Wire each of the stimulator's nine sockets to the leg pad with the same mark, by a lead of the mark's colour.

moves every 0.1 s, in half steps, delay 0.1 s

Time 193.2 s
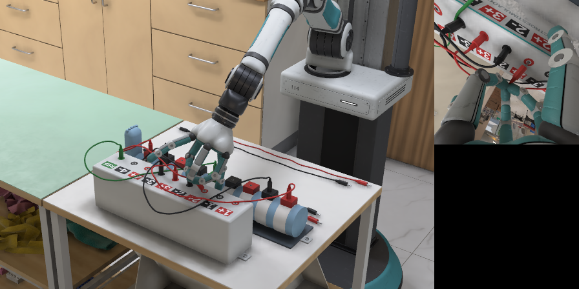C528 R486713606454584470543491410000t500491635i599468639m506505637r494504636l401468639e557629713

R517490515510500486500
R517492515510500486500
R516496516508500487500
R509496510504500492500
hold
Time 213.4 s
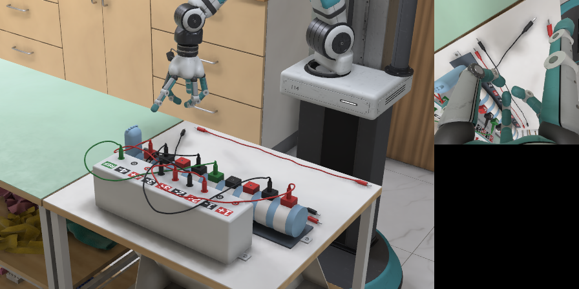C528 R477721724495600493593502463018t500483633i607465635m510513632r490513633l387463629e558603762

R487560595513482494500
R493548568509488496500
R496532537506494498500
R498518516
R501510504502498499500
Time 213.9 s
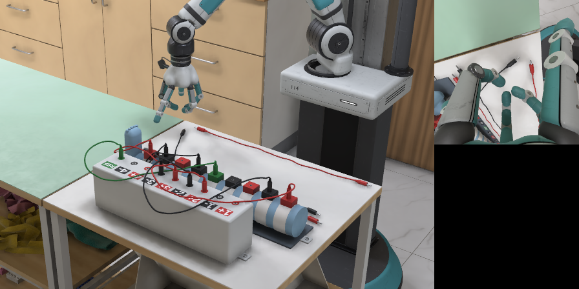C528 R475733739500600499596500473018t500483633i607465635m510513632r490513633l387463629e550605763

hold
R500500500
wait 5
R503498501
hold
hold
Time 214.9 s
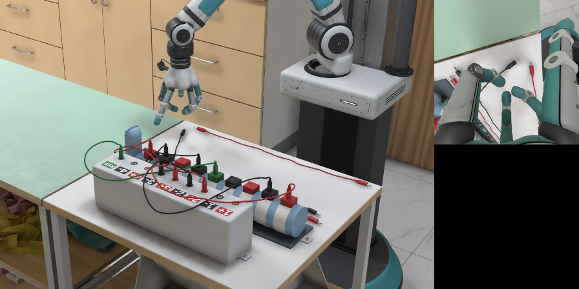C528 R475733739500600500596499473018t500483633i607465635m510513632r490513633l387463629e550606763

hold
R501516494
R499534488
R499550484501498502500
R499556481
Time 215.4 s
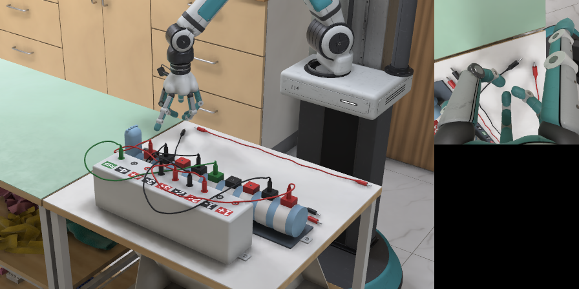C528 R475740737500600500597500474018t500483633i607465635m510513632r490513633l387463629e546608761

R500554486
R499544491
R501534497498500501500
R503526501
R501520502
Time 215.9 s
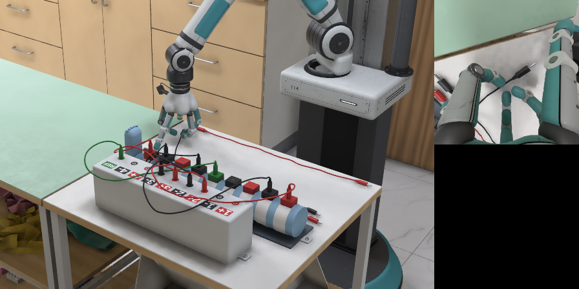C528 R474752734500600500597500474018t500483633i607465635m510513632r490513633l387463629e539613758

R501514502
R501508502
hold
Ri504499496
Ri505499496
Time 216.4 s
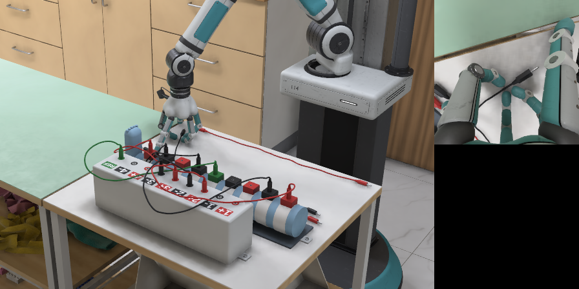C528 R474754734499600500597501474018t500483633i607465634m510513632r490513633l387463629e537614757

Rt500502500i507498494m499499500r501499500
Rt500505500i506498495m497496500r503496500
Rt500505500
Rt500505500i501500499m497496500r503496500
Rt500505500m497496500r503496500
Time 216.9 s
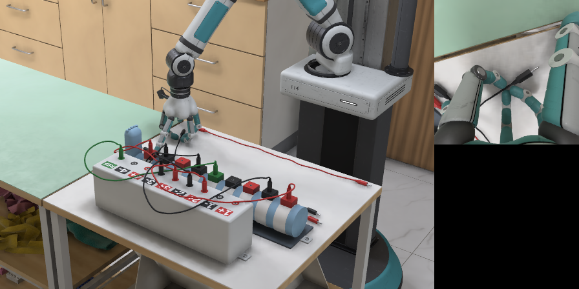C528 R474754734499600500597501474009t500488633i612464630m507510633r492510633l387463629e537614757

Rt500505500m497496500r503496500
Rt500505500m497496500r504496500
Rt500505500m496495501r504495501
Rt500506499m495495501r505494501
R501502502t500502499m494494500r506494500
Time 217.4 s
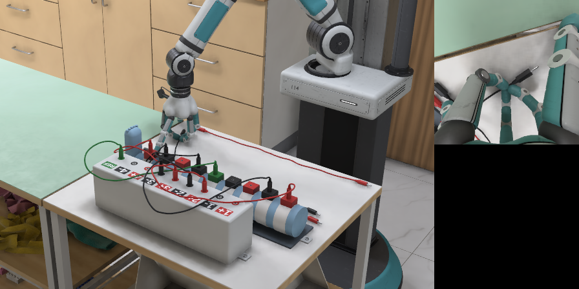C528 R474754734499600500597500474001t500492635i611464631m506506636r494507636l387463629e538614757

Rt500503497m496497497r504497497
Rt500506495i501500499m495496496r505495496l502501501
Rt500509493i498501502m494495494r506494494l505502504
Rt500510493i494502505m493494494r507493494l506502505
Ri493502506l506502505
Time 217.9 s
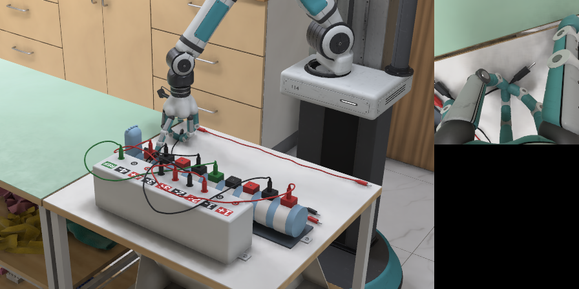C528 R474754734499600500597500474000t500492635i609465633m505505636r494505636l391465632e538614757

R501498502i493502506l506502505
R501488502i494502505l506502505
R501476497l506502505
R500464493l506502504
R498456487l506502504
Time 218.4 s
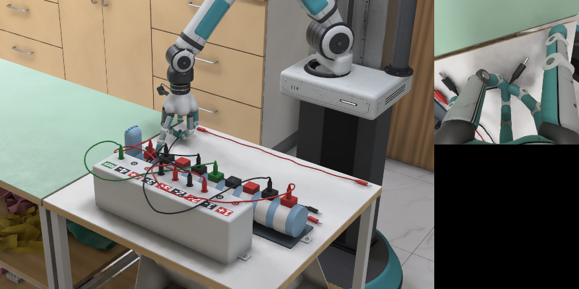C528 R474749733499600500597501474000t500493635i600468640m505505636r494505636l399467638e540612758

R499454484l507502504
R499470488l507502504
Rl507502504
Rl506502503
R501498502
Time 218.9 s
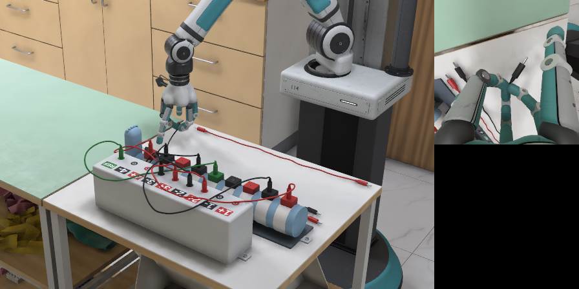C528 R474743731499600500597501474000t500493635i599468641m505505636r494505636l408470644e543610758

Rl503501501
R501494502t500508493r506494494
R499478498t500507494m494495495
R492454491498502501500m495495495r506495495
R480424475496508505500r505495495l498499499
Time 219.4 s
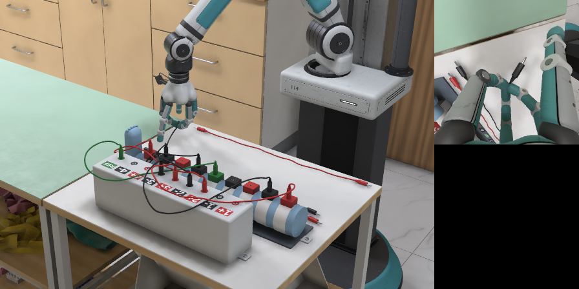C528 R473738730499600499596501474000t500493635i599468641m505505636r494505636l411471645e546609759

R470402462494512506500t500506495i502499498m495496496l496499498
R459388450493514507500i503499498l495498498
R454388442491516508500i504498497r505496496l495498498
R450390437490516509500l496499498
R446392435488518508500i504499497l497499498
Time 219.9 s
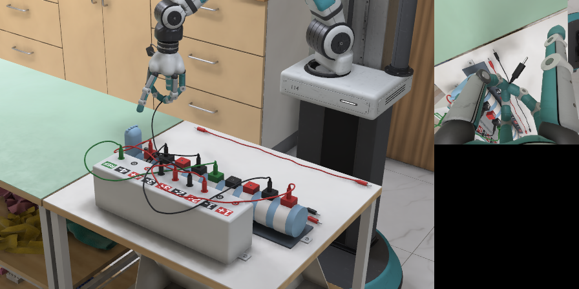C528 R461709715491599493592506460000t500492635i602467639m505505636r494505636l405469642e552606759

R446396430487520509500l497499498
R448400426487520509500
R452406421487520509500i502499498l498499499
R457416415485520510500
R466446403483520511500l499500499
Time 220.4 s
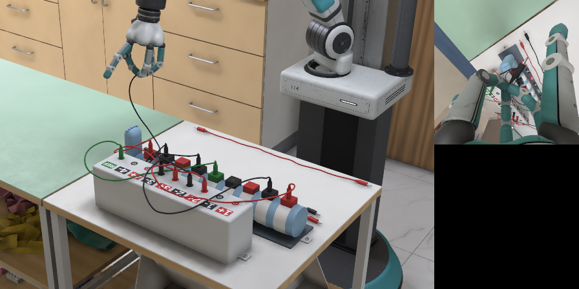C528 R447683694481597484582507443000t500492635i601467639m505505636r494505636l402468640e547609753

R474476390481522511500
R483506379479526512500i504499497l499500499
R493524372476526511500
R501532369475524510500
R505534371475524510500
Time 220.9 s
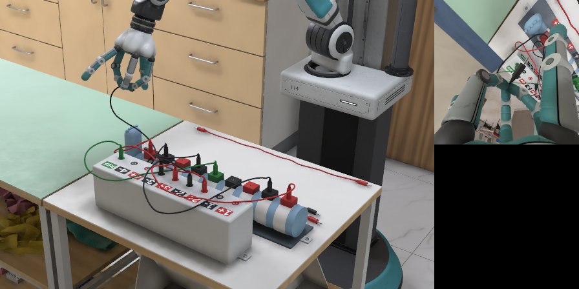C528 R442684659467590472566501425000t500492635i602467638m505505636r494505636l401468640e543617740

R506542380477522508500
R507554399478520507500
R504578435484512506500
R501592466491506504500
R501578490
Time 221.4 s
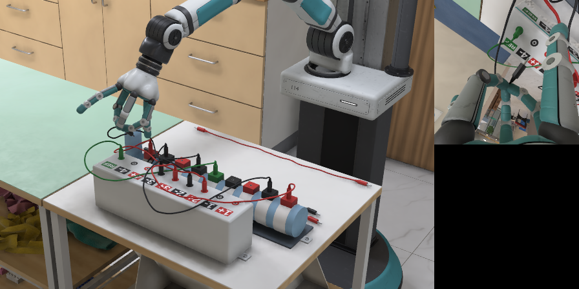C528 R443702636458583464554492416000t500492635i602467638m505505636r494505636l401468640e540627728

R503554501
R502528503
R499512503
R499502503
hold
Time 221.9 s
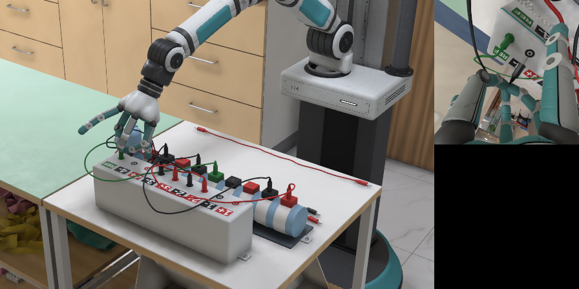C528 R443710635457583464554491416000t500492635i603467638m505505636r494505636l401468640e539628727

hold
hold
hold
hold
hold
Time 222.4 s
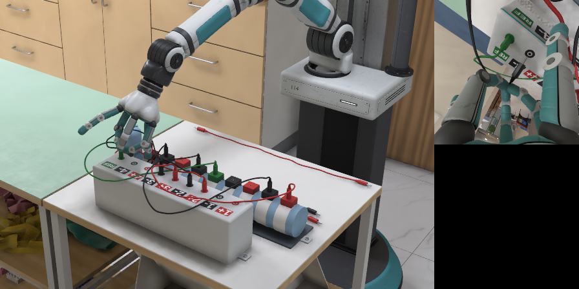C528 R443710635457583464554491416000t500492635i603467638m505505636r494505636l401468640e539628727

hold
R501500504
hold
R499498503
hold
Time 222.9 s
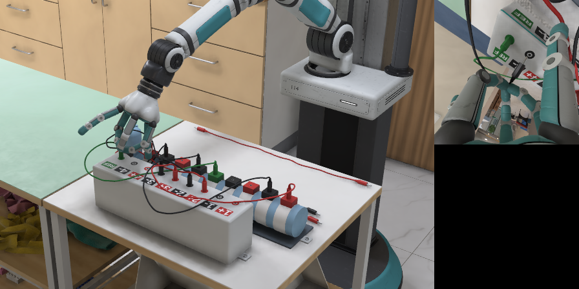C528 R443710636457583464554491416000t500492635i603467638m505505636r494505636l401468640e539628727

hold
R504504499500498500500
R506512498503496501500
R505514497
R501510494
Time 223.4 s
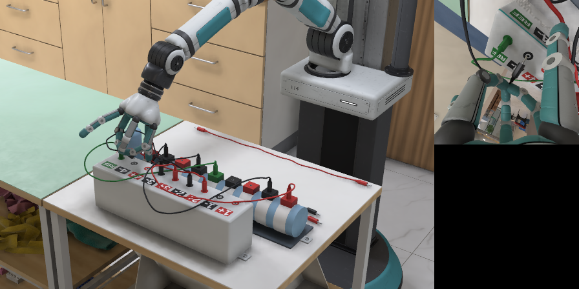C528 R443713635458583464555493417000t500492635i603467638m505505636r494505636l401468640e539629726

R498508494
R498506494
R499506496
R500506500
R501504504
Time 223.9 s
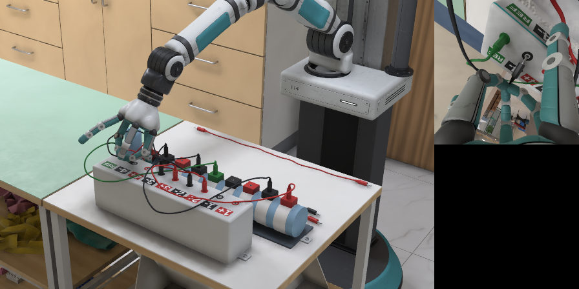C528 R443715633458583464555493417000t500492635i603467638m505505636r494505636l401468640e538631725

R503500508
R504496509
R505492511
R506490516504500495500
R508488519507500493500
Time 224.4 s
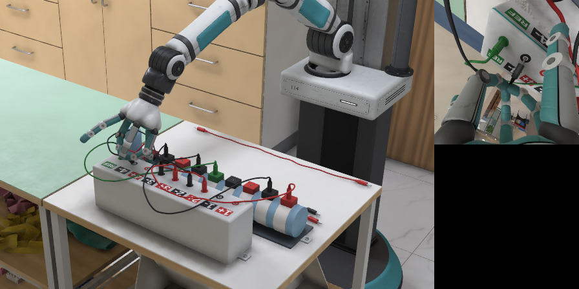C528 R444714635459584465555493417000t500492635i603467638m505505636r494505636l401468640e539630726

R509488520508500490500
R512488521509500489500
R512492521509500489500
R511496519508500490500
R506498513
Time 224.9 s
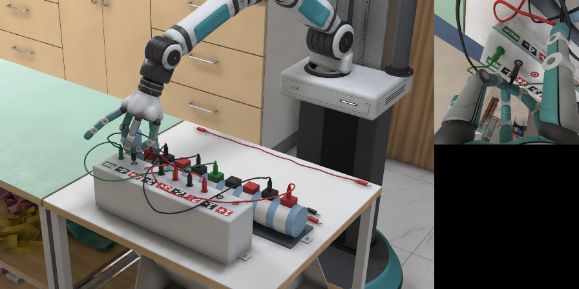C528 R447712641467590472554494416000t500492635i603467638m505505636r494505636l401468640e538629727

R502498506
hold
hold
hold
R502510503i503499498r505495495l499500500
R501520504t500508493i501499499m494494494r507493493l501500501
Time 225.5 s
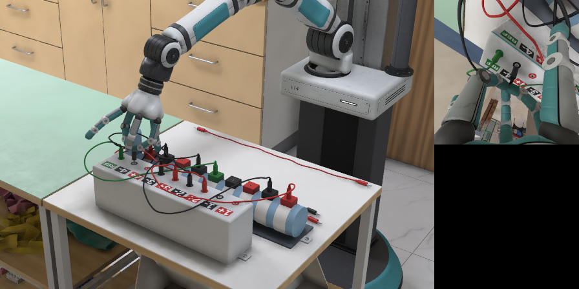C528 R447712641468591473554494416000t500492635i603467638m505505636r494505636l401468639e538629727

R501526504t500510491i499500500m493493493r508492492l505502503
R501526504i497501502l506502504
R502528503i495501503l506502503
R501530502i494502504l506502503
R501536502i494502504m493493494l504501502
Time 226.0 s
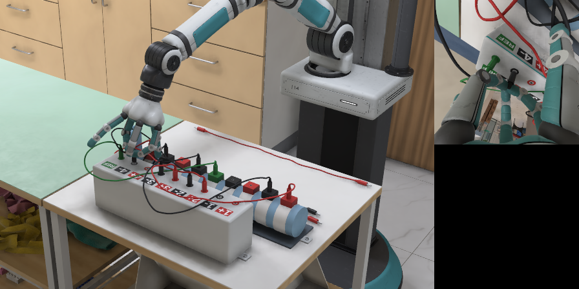C528 R447717641467590472554494416000t500493634i601467639m505505635r494505636l406470643e538630726

R501542504t500509493i494502503l503501501
R502538506
Ri497501502
Ri495501502
hold
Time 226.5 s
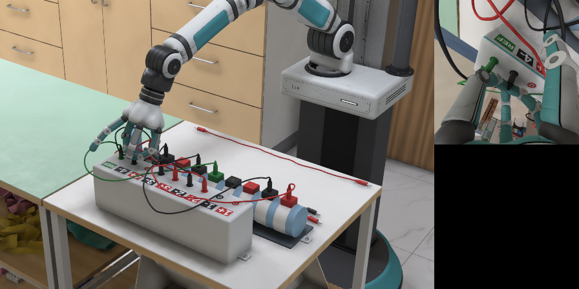C528 R447719641467590472554494416000t500493633i594469643m505504634r494505635l411471645e537631726

Ri497501501l500500501
Ri498501501
hold
hold
hold
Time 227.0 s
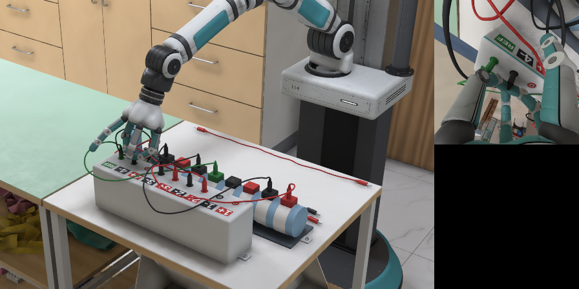C528 R447719641467590472555494416000t500493633i589471645m505504634r494505635l410471645e537631726

R502524506l500500499
R502512506t500511492i502499499m492492493r509491492l498499499
R502500506t500506494i508497496m495496495r505495494l493498496
R501490504t500496497i515495491m501504497r499503496l487496492
R501484504t500490499i517495489m506510498r495509498l483494489
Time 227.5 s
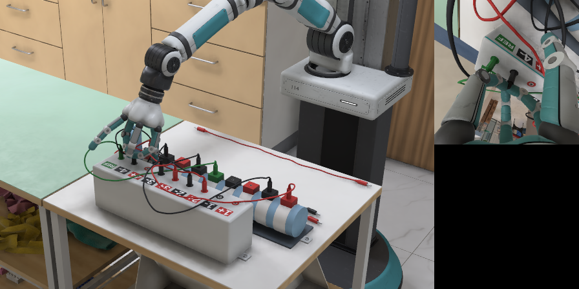C528 R447717641468591473554494416000t500492633i595469642m505505633r494505634l405469642e537630726

R502480503t500489500i516495489m506510499r495510498l485495489
R502480503t500490501i511497491m506509500l489496491
R501484502t500496501i510497492m502504501r498504500l494498495
R501486502i508497492l494498494
R501482502t500501500i508497493
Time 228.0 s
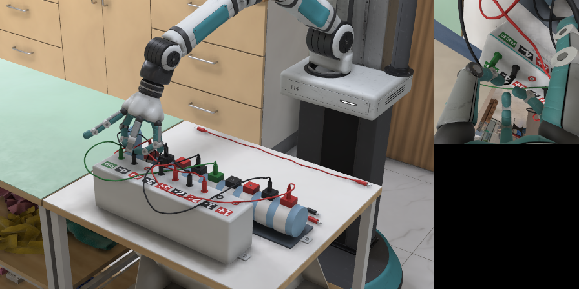C528 R447713641467590472554494416022t500480633i610465632m511516632r489515632l391464632e538629727

R501468504i507497493l496499496
R501458504l498499498
R500454500497498502500i505498495
R497456495489498505500
R491454490481498508500i498501502l496499496
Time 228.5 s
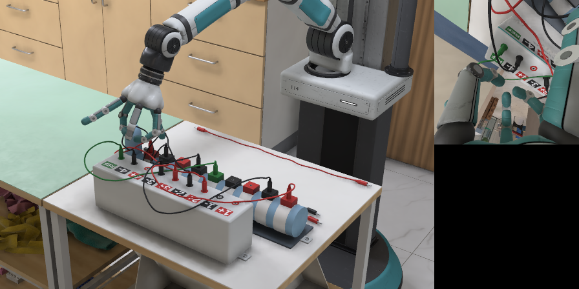C528 R447703640466589469555492417021t500481633i617462625m511515633r489515632l390464632e540625730

R484450484477498513500i496501504
R479452476474498515500
R476456468470498516500i498501502
R478466471473498513500
R481474479481498511500
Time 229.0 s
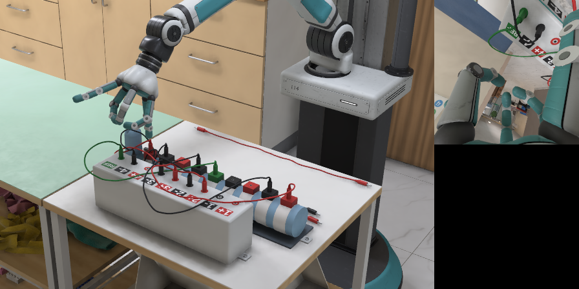C528 R441691633456574448559480422021t500481633i613463629m511515633r489515632l390464632e542622733

R491480490489498505500
R501484497t500502500m499498500r501499500l497499497
R516486506499504498500t500502499i499500501m499498499r501499499l498499498
R538492513500508493500t500505496i496501504m497495496r503496497l500500499
R573498523499512484500t500501500i500499500m500499500r501500500l497499498
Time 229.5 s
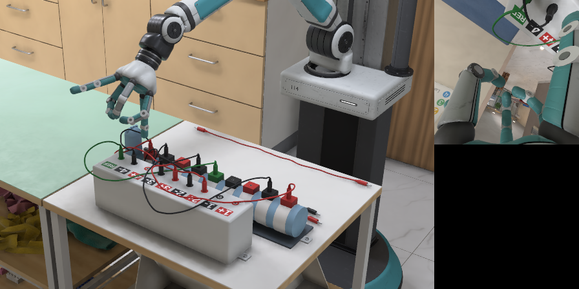C528 R443688632455571446557476421017t500483631i612464630m510513632r490514631l390464632e544619734

R602504530500518476500i501500499r500500501l496499496
R618506536503522472500t500498502l496499496
R627512538503526472500t500499501
R631518540503526472500i502499498
R628522539505526472500i503499497
